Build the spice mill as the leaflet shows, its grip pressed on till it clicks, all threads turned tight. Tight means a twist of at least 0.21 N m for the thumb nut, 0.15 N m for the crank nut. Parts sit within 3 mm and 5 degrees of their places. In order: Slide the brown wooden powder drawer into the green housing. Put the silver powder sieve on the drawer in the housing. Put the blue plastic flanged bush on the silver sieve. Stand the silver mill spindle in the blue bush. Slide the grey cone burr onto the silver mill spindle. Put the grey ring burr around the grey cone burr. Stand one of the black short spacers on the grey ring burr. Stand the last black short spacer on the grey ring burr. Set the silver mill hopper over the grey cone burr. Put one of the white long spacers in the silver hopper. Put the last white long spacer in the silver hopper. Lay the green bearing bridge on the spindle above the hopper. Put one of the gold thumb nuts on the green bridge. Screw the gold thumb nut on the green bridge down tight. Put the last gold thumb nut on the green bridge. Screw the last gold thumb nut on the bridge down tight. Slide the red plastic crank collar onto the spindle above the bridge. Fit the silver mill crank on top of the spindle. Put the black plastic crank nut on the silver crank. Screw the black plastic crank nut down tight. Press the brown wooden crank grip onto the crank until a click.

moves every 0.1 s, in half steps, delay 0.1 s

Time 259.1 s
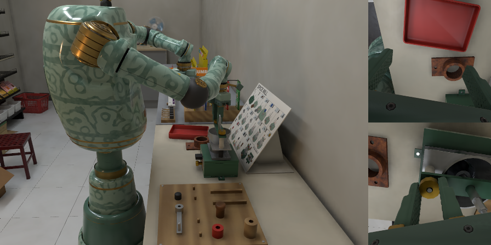C520 R536611552499600501531501405025e509563484 L502603620500600501598500478098e452536670

R500502498498606500500e502496498
R500502498498606500500
R500502498498606500500
R500502498498606500500
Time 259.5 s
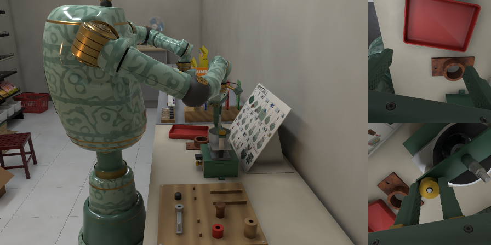C520 R536611552500600501453501412025e510561483 L502603620500600501598500478098e452536670

R500502498498606500500
R500502498498606500500
R500502496498606500500e502494498
R500502496500608500500
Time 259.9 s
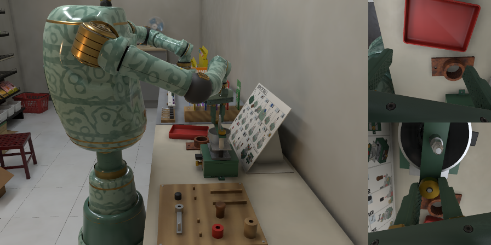C520 R536611552500600500402501481025e512558483 L502603620500600501598500478098e452536670

R500502496500608500500
R500502496500606500500
R500502496500606500500
R500502498500608500500
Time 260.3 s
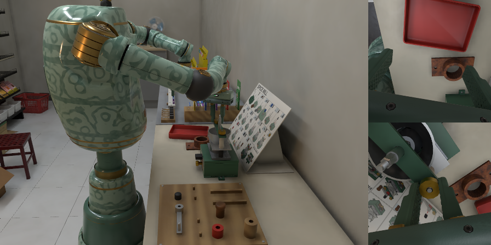C520 R536611552501600500418500557025e513556482 L502603620500600501598500478098e452536670

R498502498500608500500
R498502498500608500500
R498502498500608500500e504492498
R500502498500602500500
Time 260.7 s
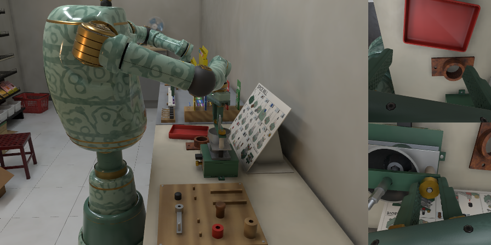C520 R536611552500600500474500596025e514553482 L502603620500600501598500478098e452536670

R500502498500566500500
R500500498500528500500
hold
hold
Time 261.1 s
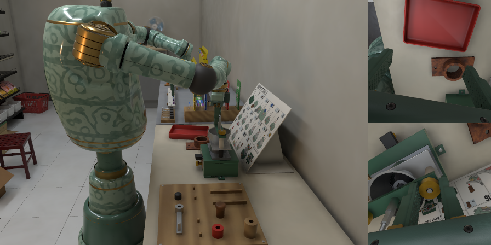C520 R536612552500600500521500598027e515552482 L502603620500600501598500478098e452536670

R500500496500502500517
hold
R500500498
hold
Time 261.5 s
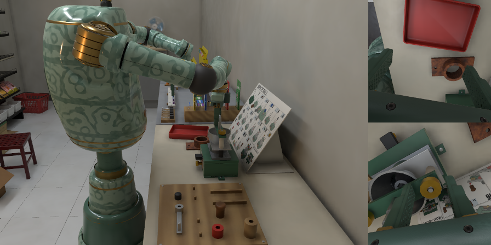C520 R536612551500600500522500598044e515552482 L502603620500600501598500478098e452536670

R496496500
R488478490
R477462475
R450468448
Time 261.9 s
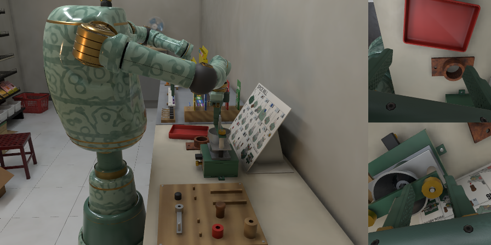C520 R534609550500600500522500597044e516549478 L502603620500600501598500478098e452536670

R427484421
R426500403e490502399
R438508395e480508397
R461520390e470514395
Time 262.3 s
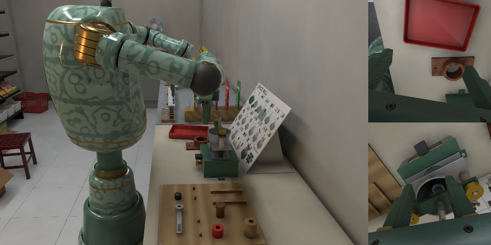C520 R521606533501600501522499597044e514549457 L502603620500600501598500478098e452536670

R483534387e459520392
R497540384e448520396
R505542384e440516399
R509542386
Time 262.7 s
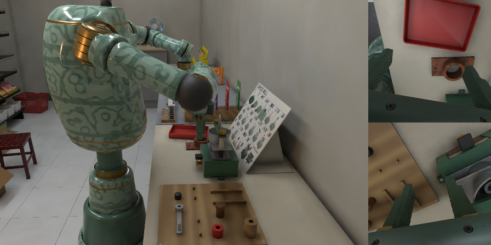C520 R518612511501600501522499597044e506552439 L502603620500600501598500478098e452536670

R509542386
R509542386
R509542386
R509542386
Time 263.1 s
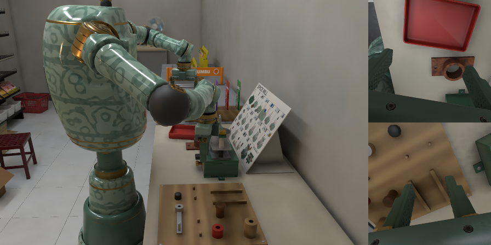C520 R520623483500600500522500598044e488553416 L502603620500600501598500478098e452536670

R511542386
R509542388
R509542390
R511540388
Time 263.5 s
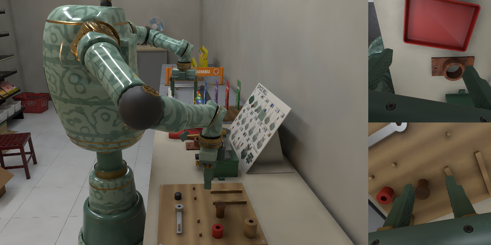C520 R522631461500600500522500598044e478551409 L502603620500600501598500478098e452536670

R509538394
R508532412
R505524436
R503512466
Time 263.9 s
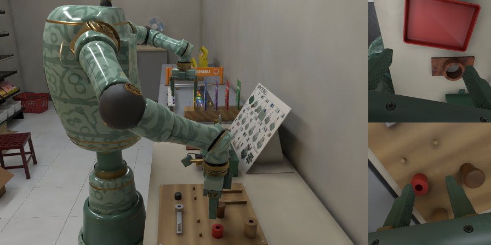C520 R524640437500600500522500598044e470549404 L502603620500600501598500478098e452536670

hold
hold
hold
hold
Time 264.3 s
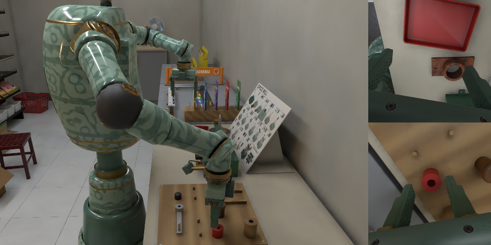C520 R524641434500600500522500598044e470549404 L502603620500600501598500478098e452536670

hold
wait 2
R508520500
R514540501
R508546500
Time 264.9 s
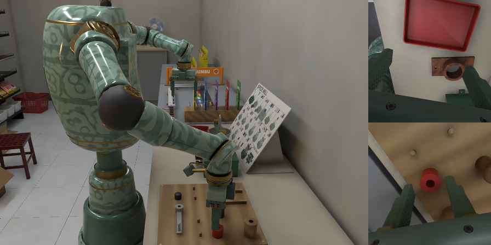C520 R526646434500600500522500598044e471552406 L502603620500600501598500478098e452536670

R502540500
R500522498
hold
R498500500
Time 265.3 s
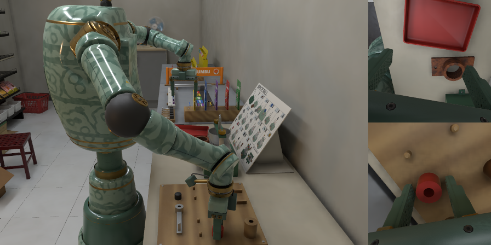C520 R526651434500600500522500598044e473555407 L502603620500600501598500478098e452536670

hold
hold
hold
R500498500500500500460
R500498500500500500460
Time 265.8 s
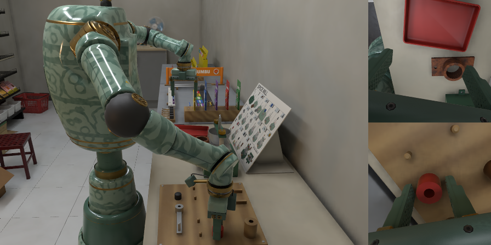C520 R526651434500600500522500598029e473555407 L502603620500600501598500478098e452536670

R500498500500500500471
hold
R500486500
R500462502
R501444520
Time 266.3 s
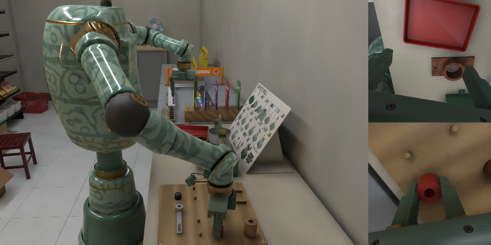C520 R526650434500600500522500598029e472554407 L502603620500600501598500478098e452536670

R506438552
R509440580
R510442595
R510444597
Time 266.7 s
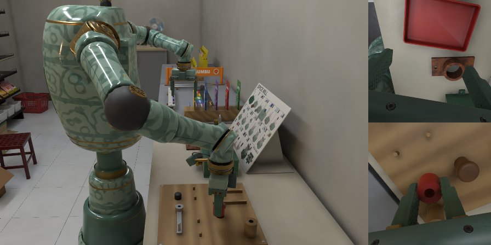C520 R528636447501600500522500598029e476551407 L502603620500600501598500478098e452536670

R510444599e553498530
R510444599
R510444599
R512444599
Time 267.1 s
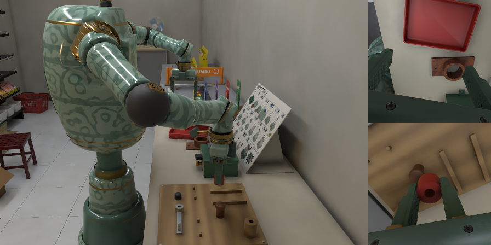C520 R530624469501600500522500597029e487550415 L502603620500600501598500478098e452536670

R512444597
R510444599
R510444599
R510444599
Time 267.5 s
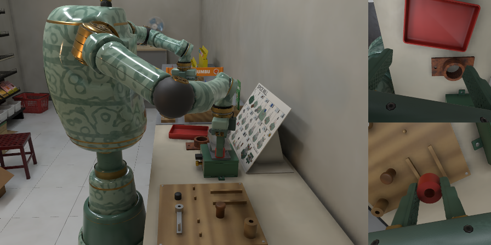C520 R532611490500600500522500597029e501548428 L502603620500600501598500478098e452536670

R512444597
R510444599
R510446601
R510456603
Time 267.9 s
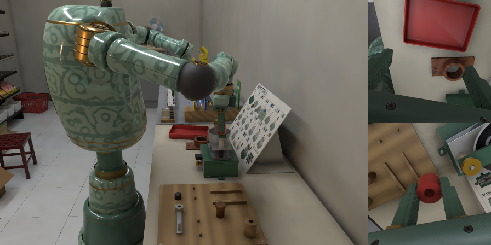C520 R534601509500600500522500597029e510542441 L502603620500600501598500478098e452536670

R510468605e530484597
R506482594
R503494574
R502500546
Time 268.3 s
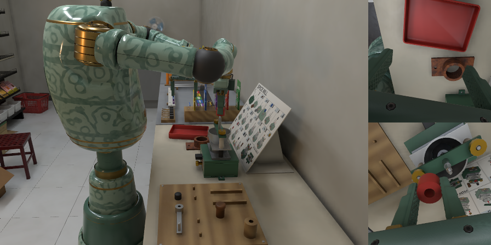C520 R536593534500600500522501597029e518537465 L502603620500600501598500478098e452536670

R501500518
hold
R500500498
hold
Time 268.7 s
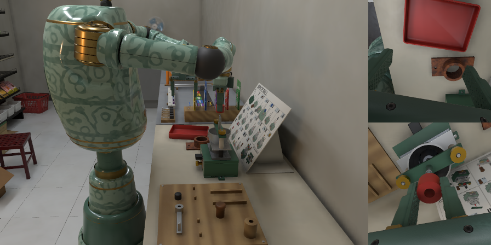C520 R537593538500600500522500597029e518538467 L502603620500600501598500478098e452536670

R500508500
R500524498
R500538496
R500544498
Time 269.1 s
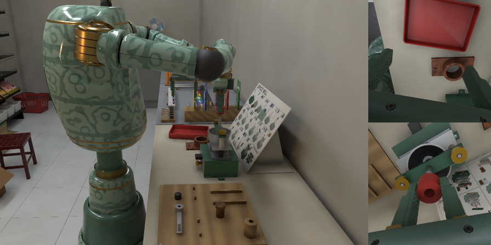C520 R537596538500600500522500597029e518539467 L502603620500600501598500478098e452536670

R500538500
R498526500
R498512498
hold
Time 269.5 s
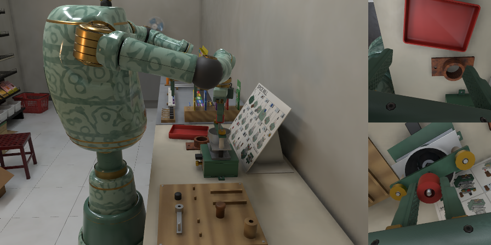C520 R537604537500600500522500597029e517544467 L502603620500600501598500478098e452536670

hold
R498500498
R498496498
R500494500
hold
